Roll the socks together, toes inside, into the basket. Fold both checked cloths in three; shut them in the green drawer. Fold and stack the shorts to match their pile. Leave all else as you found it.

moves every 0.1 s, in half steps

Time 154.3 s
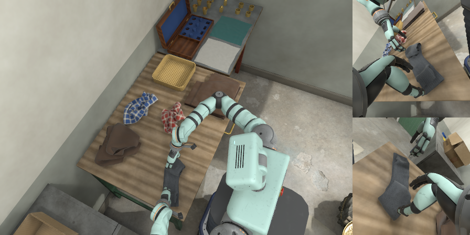C560 R484816365506599508439510421061t513503604i518576605m504577605e546775432 L476815315500600500502500400058t513496605i517425606m504425605e474764219

R526498525486498511500
R521498520489498508500
hold
R503498504
R502498500
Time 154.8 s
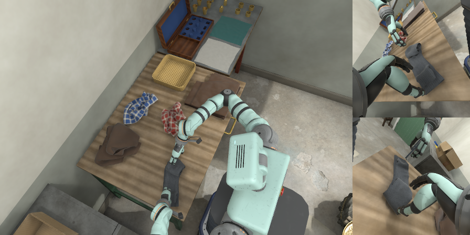C560 R488816369499600500440500420061t513503604i518576605m504577605e555778436 L476815315500600500502500400058t513496605i517425606m504425605e474764219

hold
R502498500
R502502502496502503500
R502508502495504505500
R500514500493506506500
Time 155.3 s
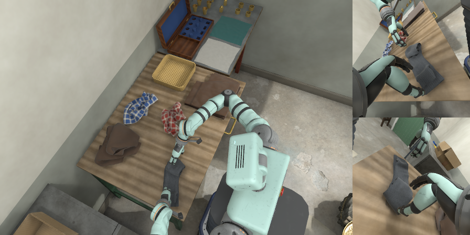C560 R488818369498600498438497421061t513503604i518576605m504577605e557780437 L476815315500600500502500400058t513496605i517425606m504425605e474764219

R500518500491508508500
R500520500490508510500
R500520500488510511500
R500522502488510511500
R500522502488510511500
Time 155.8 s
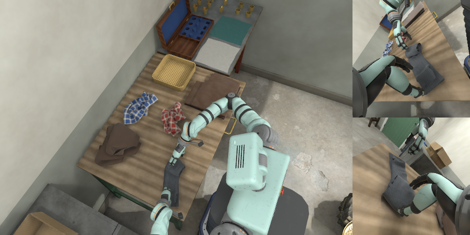C560 R487824369489599489433484428061t513503604i518576605m504577605e563788437 L476815315500600500502500400058t513496605i517425606m504425605e474764219

R502524500488506511500
R502524498490504510500
R500522498490502510500
R502518500492500510500
R502514500493500508500
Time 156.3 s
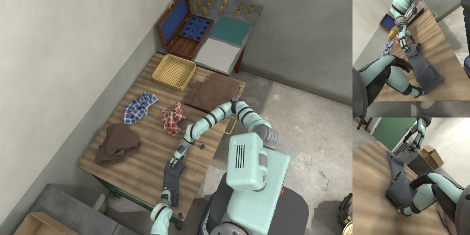C560 R486831368479596479433471432061t513503604i518576605m504577605e570797435 L476815315500600500502500400058t513496605i517425606m504425605e474764219

R502510500495500505500
R502504500497500505500
hold
R502498500500500500500
hold
Rt500504500i500498500m500498500
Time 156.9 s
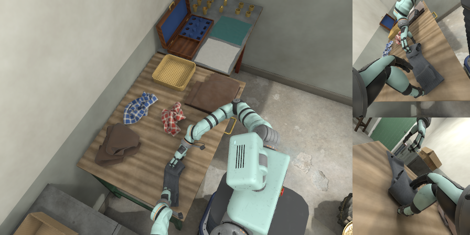C560 R486832368476594477433467433061t513503604i518576605m504577605e572799435 L476815315500600500502500400058t513496605i517425606m504425605e474764219

R504498501498500502500t500507500i500495500m500495500
R507498503495500505500
R505498503493500506500t500506500i500495500m500495500
R504498501493500508500t500505500i500495500m500495500
R504498501493500508500t500505500i500495500m500495500
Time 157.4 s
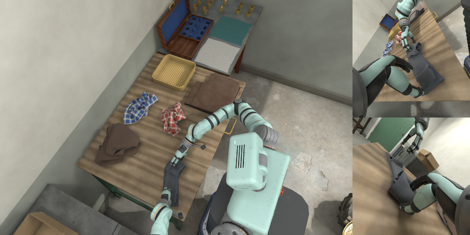C560 R487832369472592473435461435047t513511604i518570605m504570605e575800435 L476815315500600500502500400058t513496605i517425606m504425605e474764219

R502498502495500505500i500495500m500495500
R502498500495500505500t500504500i500495500m500495500
R504500499493500508500i500495500m500495500
R504500501493500508500t500504500i500495500m499495500
R502500502493500506500i500495500m499495500
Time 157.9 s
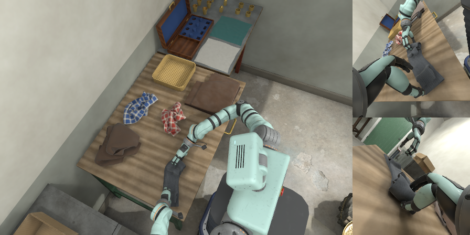C560 R487833369467589468438454437034t513516604i517562605m504563605e578802434 L476815315500600500502500400058t513496605i517425606m504425605e474764219

R502500500493500506500t500503500i500495500m500495500
R502500500495500507500t500503500i500495500m500495500
R502502500495500507500t500503500i500494500m500495500
R502502500493500506500t500503501i500494500m500495500
R502502500493500506500t500503501i500494500m500494500
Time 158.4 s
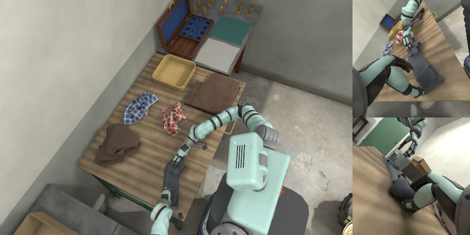C560 R487833369462585462441447440021t513522604i517555606m503555606e581805433 L476815315500600500502500400058t513496605i517425606m504425605e474764219

R502502500493502508500t500503501i500494500m500494500
R502504498495500507500t500504500i500493500m500494500
R502504498495500505500t500505500i500493500m500494500
R502504498493500506500t500505500i500492499m500493499
R500504498493500508500t500505500i500490498m500492499
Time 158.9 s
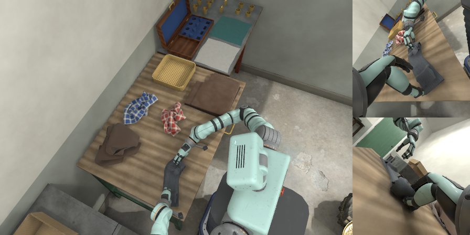C560 R487834369457580457444440444010t513527605i518549607m503549607e584810430 L476815315500600500502500400058t513496605i517425606m504425605e474764219

R499502496495500507500t500500499i500495499m500494499
R499502494495500505500t501513496i499486496m501493497
R497504496t503526490i498478491m501488494
R500502498498500502500t504535482i497473486m501485491
Rm501486492
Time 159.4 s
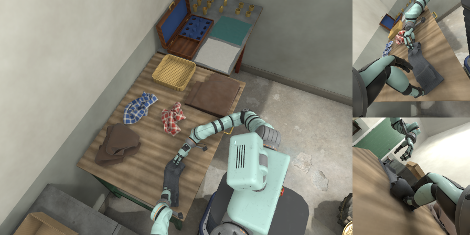C560 R486834369454576454446435446006t512528605i517545606m504547607e586814427 L476815315500600500502500400058t513496605i517425606m504425605e474765219

Ri498474486
hold
hold
hold
R504496499503498495500
R509490502509496492500
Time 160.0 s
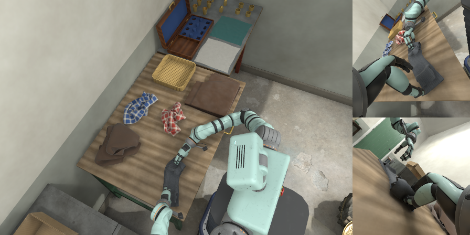C560 R487833369456578455446437445005t513529604i518545606m508547606e586813427 L476815315500600500502500400058t513496605i517425606m504425605e474764219

R512486508512494489500
R517484511512494489500
R521486514509496492500
R524490515507498492500
R524492515505498495500
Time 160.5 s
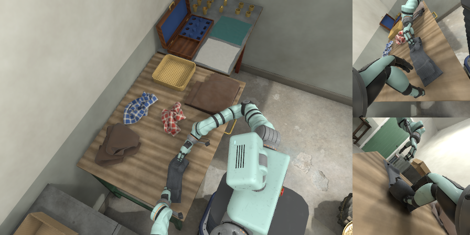C560 R492831373464585461443447438005t513529605i518545606m508547606e586803434 L476815315500600500502500400058t513496605i517425606m504425605e474764219

R522494518505498495500
R523494520505498495500
R525494521505498495500
R525496521505498495500
R525496523505498495500
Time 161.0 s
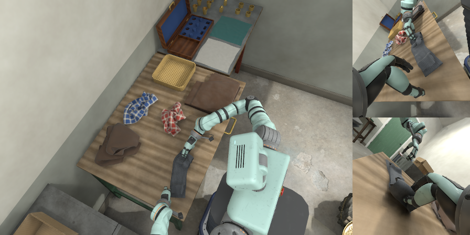C560 R498830379468588465441453434005t513528605i518545606m508547606e591797438 L476815315500600500502500400058t513496605i517425606m504425605e474764219

R528496525505500495500
R528496525505500497500
R528496527507498496500
R529496529505498495500
R527498529505498495500
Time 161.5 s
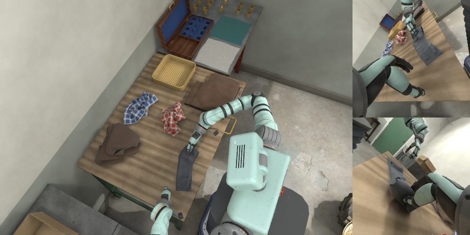C560 R506830387472591469440459432005t513528605i518545606m508546606e598791440 L476815315500600500502500400058t513496605i517425606m504425605e474764219

R524498528505498495500i497475487
R521496522
R515498515504500497500
R509498506
Rt505534482
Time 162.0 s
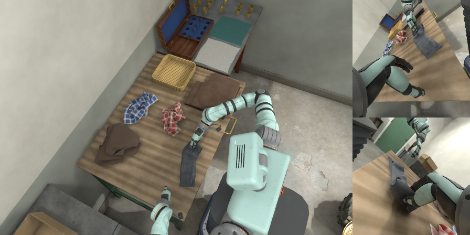C560 R510830392475593472439462430005t513528605i518544606m508546606e602787441 L476815315500600500502500400058t513496605i517425606m504425605e474764219

hold
hold
R500492498504498497500
R499486496509496492500
R496482493514494489500
R494478489518494486500
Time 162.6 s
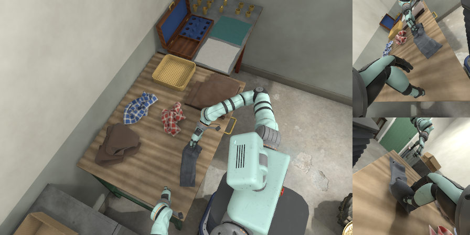C560 R509828391480595477439470427005t513528605i518544606m508546606e599783442 L476815315500600500502500400058t513496605i517425606m504425605e474764219

R493474487521494483500
R495476487523494481500t504535482
R495478487523494483500
R493482485521492485500
R492484483523492485500
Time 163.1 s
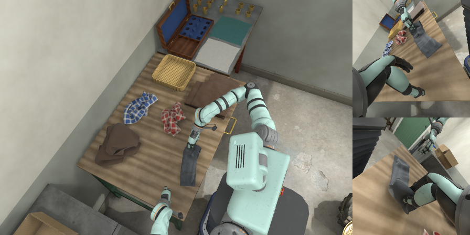C560 R508823388496600497441495419005t513528605i518544606m508546606e585776445 L476815315500600500502500400058t513496605i517425606m504425605e474764219

R494484481523492485500
R492484481523490485500
R492486479523490485500
R494488479524492487500
R494488479524492487500
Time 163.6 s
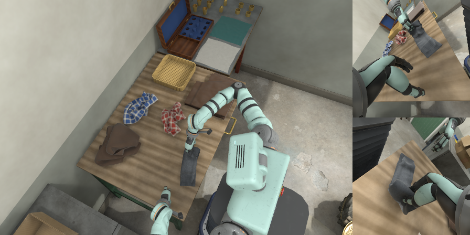C560 R506820384510598520449522417005t513527605i518543606m507545605e567771442 L476815315500600500502500400058t513496605i517425606m504425605e474764219

R493488477525490484500m497487494
R491490477525490484500i497476487
R491492477524492487500
R493494477524492487500t505538481m502487493
R495496475524490487500i497476487
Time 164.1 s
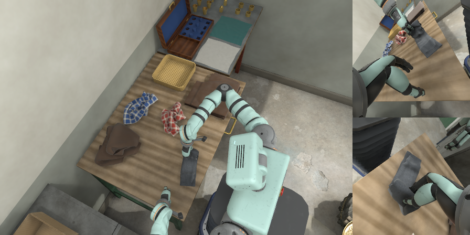C560 R503818379520588543461548421005t512526605i518543606m502544605e548765435 L476815315500600500502500400058t513496605i517425606m504425605e474764219

R494498473524490489500
R494500471525490491500
R496502470523488491500
R497502468523488491500
R499504467525488493500
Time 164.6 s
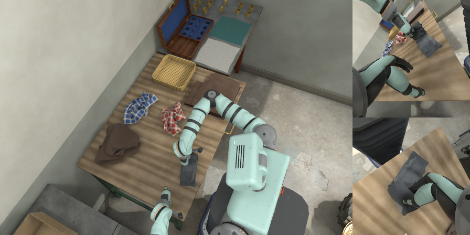C560 R501818371522573564474568431005t512525606i518542605m503543605e532759422 L476815315500600500502500400058t513496605i517425606m504425605e474764219

R499506467525488493500
R499506467523490491500
R500508469519490492500
R500510471515490495500i497477487
R501514473514490497500
